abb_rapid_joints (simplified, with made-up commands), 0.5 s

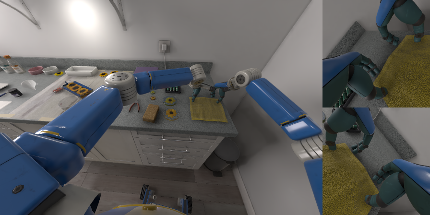R joints 56 47 -38 78 62 -68 8, 707 -209 21, -3 -1 -100, 92 40 -3, 44, tips 15 18 124, 21 76 125, 4 77 125. L joints 84 21 -73 65 57 -66 56, 691 -79 21, -4 1 -100, -98 19 4, 43, tips 15 -18 124, 21 -76 125, 4 -76 125. Torso joints 568. Base. Head 12 45. Camera 134 15 460, 69 15 -71, 21 -98 0
T_ROB_R: MoveAbsJ [55.5,47.0,-37.8,78.0,62.1,-68.2,8.5], v10, fine, tool0;
T_ROB_R: g_MoveTo 43.5;
T_ROB_R: Set_thumb [15.3,17.6,123.9];
T_ROB_R: Set_index [21.1,75.8,125.2];
T_ROB_R: Set_middle [4.1,76.6,124.9];
T_ROB_L: MoveAbsJ [83.8,20.6,-72.8,65.4,57.3,-66.1,56.2], v10, fine, tool0;
T_ROB_L: g_MoveTo 43.2;
T_ROB_L: Set_thumb [14.8,-17.8,124.0];
T_ROB_L: Set_index [21.0,-76.0,125.3];
T_ROB_L: Set_middle [4.2,-76.2,124.8];
Set_torso [567.7];
Set_base [0.0,0.0,0.0];
Set_head [12.0,45.1];

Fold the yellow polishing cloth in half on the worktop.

T_ROB_R: MoveAbsJ [55.1,46.7,-38.0,77.8,61.8,-67.6,8.4], v20, fine, tool0;
T_ROB_R: g_MoveTo 44.5;
T_ROB_R: Set_thumb [15.3,16.6,124.9];
T_ROB_R: Set_index [21.1,76.0,125.2];
T_ROB_R: Set_middle [4.2,76.8,124.9];
T_ROB_L: MoveAbsJ [83.3,20.6,-72.9,65.4,56.9,-65.7,56.2], v20, fine, tool0;
T_ROB_L: g_MoveTo 43.6;
T_ROB_L: Set_thumb [15.8,-16.7,125.0];
T_ROB_L: Set_index [21.0,-76.7,125.2];
T_ROB_L: Set_middle [4.2,-76.4,124.9];
Set_base [0.1,0.0,0.0];
